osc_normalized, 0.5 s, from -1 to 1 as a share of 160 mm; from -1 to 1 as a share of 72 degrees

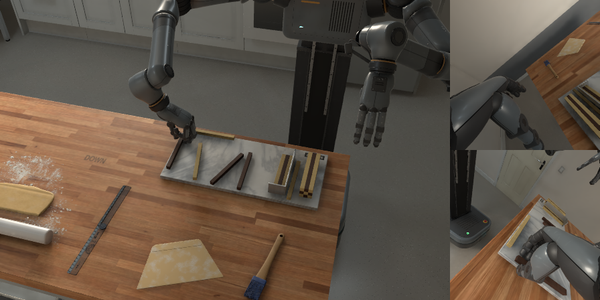R 531 -376 949, 0 -6 -100, -2 100 -6, 19, tips 16 29 124, 25 64 125, 6 64 125, -13 40 66. L 605 155 1171, 0 0 -100, -100 0 0, 96, tips 17 13 122, 29 -106 123, 6 -107 125, -18 -107 121. Base. Camera 1592 79 1979, -69 -20 -69, -27 96 -2

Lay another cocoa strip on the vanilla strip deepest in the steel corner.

[0.001, 0.001, -0.003, 0.000, 0.000, 0.000, 0.84, -0.001, 0.031, 0.000, 0.002, -0.038, -0.001, 0.000, -0.032, 0.000, 0.000, 0.000, 0.000, 0.000, 0.000, 0.000, 0.000, 0.000, 0.000, -1.00, 0.000, 0.000, 0.000, 0.000, 0.000, 0.000, 0.000, 0.000, 0.000, 0.000, 0.000, 0.000, 0.000, 0.000, 0.000]
